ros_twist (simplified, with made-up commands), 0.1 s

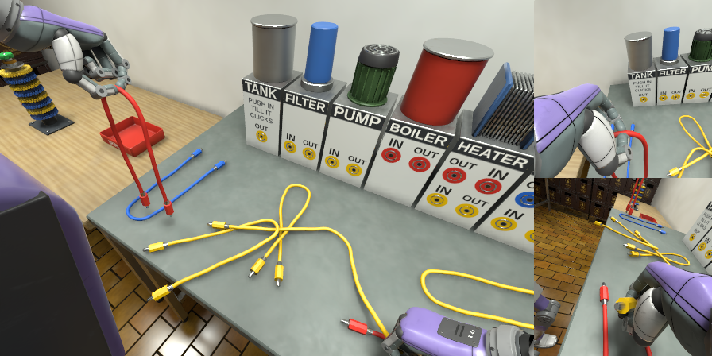R 304 -84 47, -23 7 -97, 27 96 0, 0, tips 12 49 102, 21 39 101, 6 46 62, -10 43 56. L 339 445 327, 13 -35 -93, -94 -35 0, 0, tips 18 -36 106, 19 -53 108, 7 -45 62, -10 -44 55. Base. Head 32 44. Camera 137 43 512, 61 38 -69, 53 -85 0

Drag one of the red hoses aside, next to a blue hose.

right_twist: {linear: {x: 0.000, y: 0.000, z: 0.000}, angular: {x: 0.00, y: 0.00, z: 0.00}}
right_gripper: {position: 0.000}
right_thumb: {thumb_x: 0.000, thumb_y: 0.000, thumb_z: 0.000}
right_index: {index_x: 0.000, index_y: 0.000, index_z: 0.000}
right_middle: {middle_x: 0.000, middle_y: 0.000, middle_z: 0.000}
right_ring: {ring_x: 0.000, ring_y: 0.000, ring_z: 0.000}
left_twist: {linear: {x: 0.065, y: 0.055, z: -0.105}, angular: {x: 0.00, y: -0.01, z: -0.04}}
left_gripper: {position: 0.000}
left_thumb: {thumb_x: 0.000, thumb_y: 0.000, thumb_z: 0.000}
left_index: {index_x: 0.000, index_y: 0.000, index_z: 0.000}
left_middle: {middle_x: 0.000, middle_y: 0.000, middle_z: 0.000}
left_ring: {ring_x: 0.000, ring_y: 0.000, ring_z: 0.000}
cmd_vel: {linear: {x: 0.000, y: 0.000}, angular: {z: 0.00}}
head: {pan: 0.00, tilt: 0.00}
